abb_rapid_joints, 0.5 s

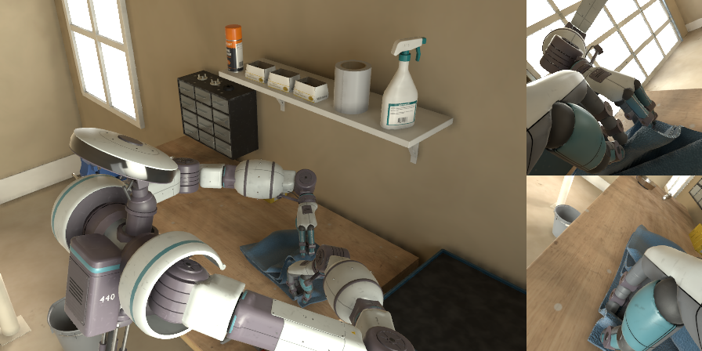R joints 80 55 -82 115 90 -49 -35, 551 -98 23, 1 2 -100, 6 100 2, 18, tips 21 37 154, 30 76 155, 6 75 155. L joints 90 28 -82 75 134 -80 -90, 657 -21 106, -23 -29 -93, 57 73 -37, 0, tips 20 -48 153, 33 -64 155, 6 -63 153. Torso joints 516. Camera -391 -1009 1255, 57 65 -50, 74 -67 -3
T_ROB_R: MoveAbsJ [80.3,54.7,-82.5,114.5,90.2,-49.3,-35.3], vmax, fine, tool0;
T_ROB_R: g_MoveTo 18.1;
T_ROB_R: Set_thumb [20.7,36.7,153.8];
T_ROB_R: Set_index [29.7,75.7,154.8];
T_ROB_R: Set_middle [6.1,74.6,154.6];
T_ROB_L: MoveAbsJ [90.0,28.4,-82.4,74.9,134.3,-80.4,-90.1], vmax, fine, tool0;
T_ROB_L: g_MoveTo 0.0;
T_ROB_L: Set_thumb [20.2,-48.3,153.0];
T_ROB_L: Set_index [32.7,-63.9,154.7];
T_ROB_L: Set_middle [6.3,-62.5,153.5];
Set_torso [515.9];

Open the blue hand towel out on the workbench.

T_ROB_R: MoveAbsJ [80.0,54.7,-82.5,114.3,90.5,-49.1,-35.8], vmax, fine, tool0;
T_ROB_R: g_MoveTo 0.0;
T_ROB_R: Set_thumb [20.9,49.3,153.1];
T_ROB_R: Set_index [29.7,64.1,154.2];
T_ROB_R: Set_middle [6.1,64.4,153.9];
T_ROB_L: MoveAbsJ [90.1,28.4,-82.4,74.8,134.3,-80.5,-90.1], vmax, fine, tool0;
T_ROB_L: Set_thumb [25.5,-81.4,137.6];
T_ROB_L: Set_index [28.1,-42.4,144.1];
T_ROB_L: Set_middle [6.9,-53.8,148.8];
